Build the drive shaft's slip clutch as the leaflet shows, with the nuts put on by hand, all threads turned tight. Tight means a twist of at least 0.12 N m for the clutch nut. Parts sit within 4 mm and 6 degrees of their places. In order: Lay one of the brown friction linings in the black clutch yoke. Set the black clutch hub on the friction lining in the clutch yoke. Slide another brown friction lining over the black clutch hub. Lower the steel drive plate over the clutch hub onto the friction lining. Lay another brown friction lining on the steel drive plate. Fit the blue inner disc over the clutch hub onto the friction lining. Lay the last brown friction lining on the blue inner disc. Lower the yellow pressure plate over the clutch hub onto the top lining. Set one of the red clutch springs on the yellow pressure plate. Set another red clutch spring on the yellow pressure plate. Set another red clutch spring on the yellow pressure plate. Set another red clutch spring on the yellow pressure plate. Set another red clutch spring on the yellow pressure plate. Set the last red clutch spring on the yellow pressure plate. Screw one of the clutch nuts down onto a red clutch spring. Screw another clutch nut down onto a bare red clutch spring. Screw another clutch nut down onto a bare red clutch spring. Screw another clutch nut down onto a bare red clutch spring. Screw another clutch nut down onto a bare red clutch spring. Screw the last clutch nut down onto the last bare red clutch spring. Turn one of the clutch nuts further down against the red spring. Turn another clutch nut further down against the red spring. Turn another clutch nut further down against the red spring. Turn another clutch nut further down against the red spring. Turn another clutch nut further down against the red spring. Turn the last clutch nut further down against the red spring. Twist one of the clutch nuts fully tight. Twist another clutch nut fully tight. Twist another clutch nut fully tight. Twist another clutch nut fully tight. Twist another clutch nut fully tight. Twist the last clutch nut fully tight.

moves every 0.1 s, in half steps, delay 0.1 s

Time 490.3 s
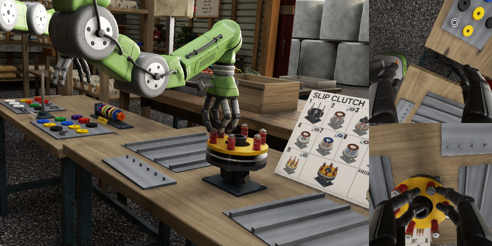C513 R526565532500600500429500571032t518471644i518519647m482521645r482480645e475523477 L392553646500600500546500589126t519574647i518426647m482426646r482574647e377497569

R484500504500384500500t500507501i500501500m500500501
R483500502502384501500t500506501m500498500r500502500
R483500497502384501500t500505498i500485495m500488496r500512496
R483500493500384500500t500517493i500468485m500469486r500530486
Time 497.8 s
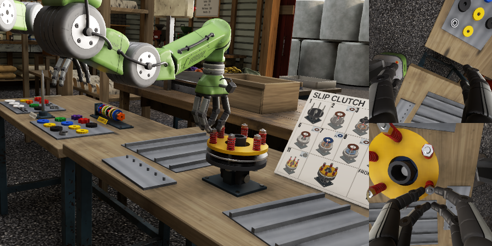C513 R520565533500600499419499441017t519482646i518515647m482507647r482494647e471519476 L392553646500600500546500589126t519574647i518426647m482426646r482574647e377497569

R510500503501564498500t500530484i500459473m500461470r500539470
R512498502501592498500t500531482i500457469m500459466r500541466
R511498501500574500500m500460468r500540467
R507498499500546500500
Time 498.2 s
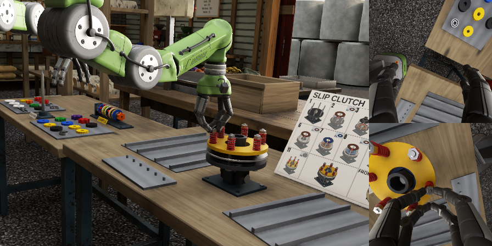C513 R522565534500600500401500486011t517485645i518512645m482505645r482496645e473521477 L392553646500600500546500589126t519574647i518426647m482426646r482574647e377497569

R504498498500530500500
R504498498500528500500
R504498498500528500500
R504498498500526500500
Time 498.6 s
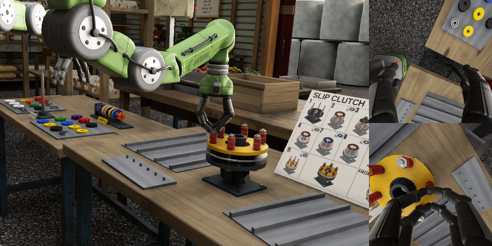C513 R523565534500600499400500510011t517486645i518512645m482505645r482496645e474521478 L392553646500600500546500589126t519574647i518426647m482426646r482574647e377497569

R501498498500516500500
hold
hold
hold
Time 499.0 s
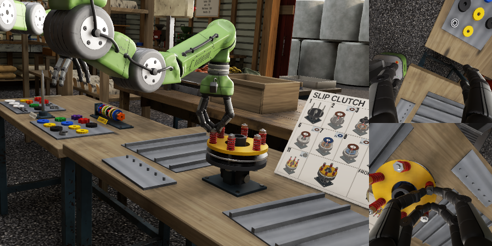C513 R524565534499600499402500518011t517485645i518512645m482505645r482496645e474522478 L392553646500600500546500589126t519574647i518426647m482426646r482574647e377497569

Ri499457470
Ri499457470
Rt502526486i499462476m500464474r500535474
Rt501512495i499482492m500483491r500517491
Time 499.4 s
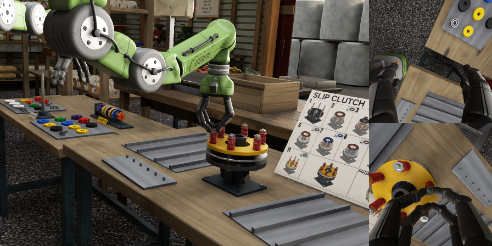C513 R524565534500600499402500518011t517486645i518512645m482505645r482496645e474522478 L392553646500600500546500589126t519574647i518426647m482426646r482574647e377497569

R499498497501500498500t500499500i500500501m500500501r500500501
R499498497501498498500t500499500i500501500m500501500r500499500
R499500497500496500500t500498500i500501500m500501500r500499500
R499500497499496502500t500498500i500501499m500501499r500499499
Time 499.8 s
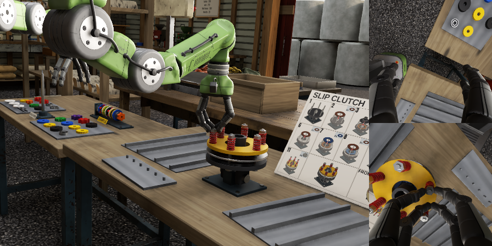C513 R524565534500600500401500517015t517483646i518515646m482507646r482493646e474522478 L392553646500600500546500589126t519574647i518426647m482426646r482574647e377497569

R499498497500494500500t500496499i500503499m500504499r500496499
R499494497502494501500t501495500i500505500m500510500r500490500
R499488497502496501500t501497501m500511501r500489501
R504474500t501500501r500491501
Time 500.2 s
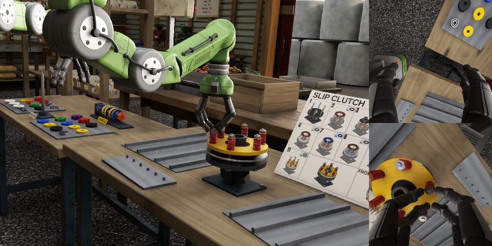C513 R524564534499600500401499513023t517479645i518518646m482513645r482488646e474521478 L392553646500600500546500589126t519574647i518426647m482426646r482574647e377497569

R510462506t501502501r500495501
R531468522500504500500
R555484541500506500500
R572494552500508500500m500501500r500499500
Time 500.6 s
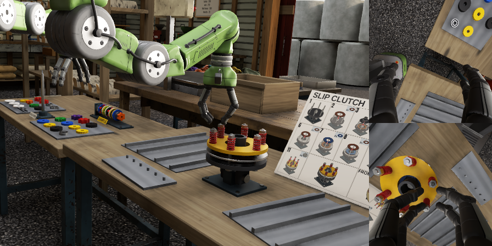C513 R528558537499600500401499514024t518480647i518520646m482519646r482481647e480516484 L391553646500600500546499589126t519574647i518426647m482426646r482574647e377497569

R578498553500508500500
R573504550501508498500
R567512548502506497500
R545524530502504497500
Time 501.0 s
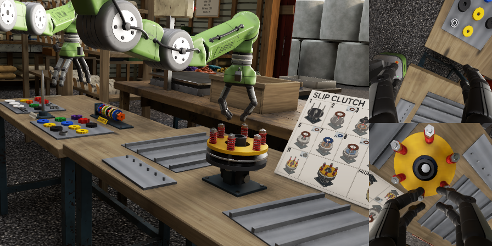C513 R544559549499600499402499520023t518480647i518520646m482520646r482481647e493507496 L392553646500600500546500589126t519574647i518426647m482426646r482574647e377497569

R519534511
R503530499503502499500
R499512497
hold
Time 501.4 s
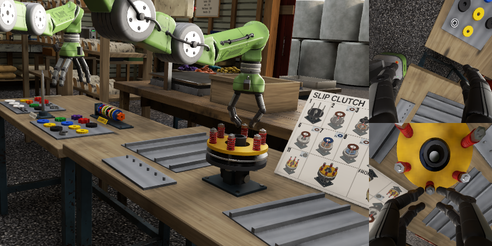C513 R549565553499600499402499521023t518480647i518520646m482520646r482480647e495507497 L392553646500600500546499589126t519574647i518426647m482426646r482574647e377497569

hold
R499498497501500498500t500502500i500499500m500499500r500502500
Rt500505500i500496500m500495500r500505500
Rt500505500r500505500
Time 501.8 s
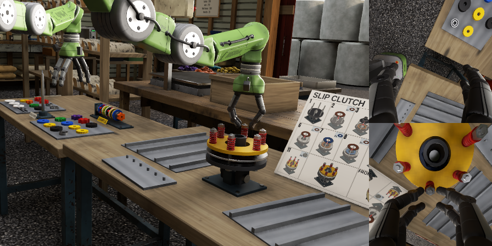C513 R549565553500600500402500521022t518481647i518519646m482519646r482481647e495507497 L392553646500600500546500589126t519574647i518426647m482426646r482574647e377497569

Rt500505500i500496500r500505500
Rt500505500i500496500m500495500r500505500
Rt500500499i500496500r500505500
Rt500500499i500501500m500495500r500505500
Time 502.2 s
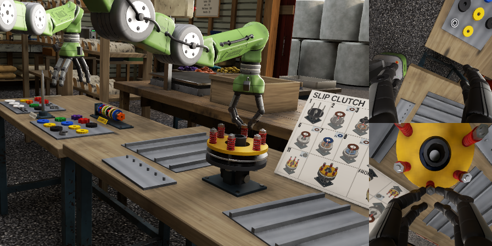C513 R549565553500600500402500521014t518486647i518516647m482514646r482487647e495507497 L392553646500600500546500589126t519574647i518426647m482426646r482574647e377497569

Rm500495500r500505500
Rm500495500r500505500
Rm500495500r500505500
R499498497500510500500m500495500
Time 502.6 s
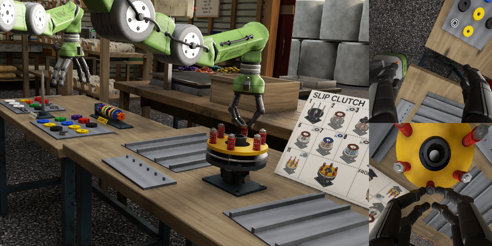C513 R549565553500600500402500521016t518485646i518517647m482508647r482493647e495507497 L392553646500600500546500589126t519574647i518426647m482426646r482574647e377497569

R502498497500520500500t500512495i500482493m500484491r500517491
R502498497501524498500t500524488i500466481m500468478r500533477
R502498497501524498500t500532481i500456470m500459465r500542464
R502498497500524500500m500460467
